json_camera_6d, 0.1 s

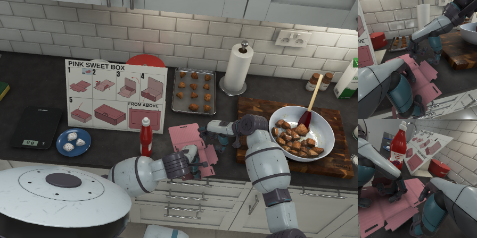R 136 110 1422, -21 65 73, -75 -59 30, 25, tips 23 27 133, 25 90 135, 8 54 93. L 81 203 1376, 34 61 72, 2 76 -65, 25, tips 24 -26 134, 25 -89 134, 8 -54 93. Camera 2121, 7 -60 -79
{"right": {"position": [0.136, 0.110, 1.422], "rotation": [-0.626, 0.486, -0.610, -0.750, -0.589, 0.301], "gripper": 0.025, "thumb": [0.023, 0.027, 0.133], "index": [0.025, 0.090, 0.135], "middle": [0.008, 0.054, 0.093]}, "left": {"position": [0.081, 0.203, 1.376], "rotation": [0.939, -0.241, -0.246, 0.025, 0.759, -0.651], "gripper": 0.025, "thumb": [0.024, -0.026, 0.134], "index": [0.025, -0.089, 0.134], "middle": [0.008, -0.054, 0.093]}}

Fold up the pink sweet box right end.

{"right": {"position": [0.131, 0.109, 1.420], "rotation": [-0.675, 0.393, -0.625, -0.693, -0.628, 0.354], "gripper": 0.025, "thumb": [0.024, 0.027, 0.134], "index": [0.024, 0.090, 0.135], "middle": [0.009, 0.054, 0.093]}, "left": {"position": [0.081, 0.209, 1.380], "rotation": [0.939, -0.244, -0.241, 0.025, 0.750, -0.661], "gripper": 0.026, "thumb": [0.024, -0.026, 0.134], "index": [0.024, -0.090, 0.136], "middle": [0.008, -0.054, 0.093]}}
